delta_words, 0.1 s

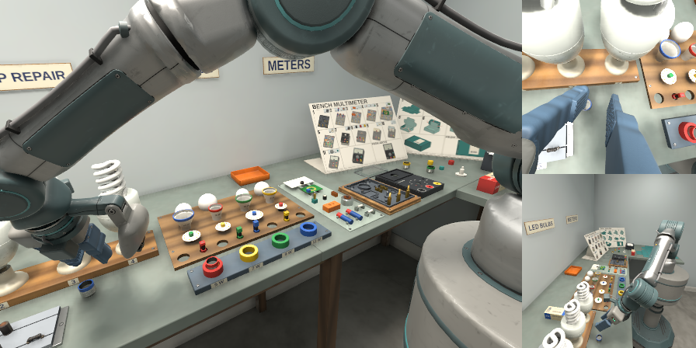R -324 304 395, -11 85 52, 99 4 14, 33. Base. Camera 385, -2 37 93, 100 6 0

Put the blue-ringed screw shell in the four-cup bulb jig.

R left 21 down 14 near 1 tipaway 4 ccw 5 tipright 1 B500500500
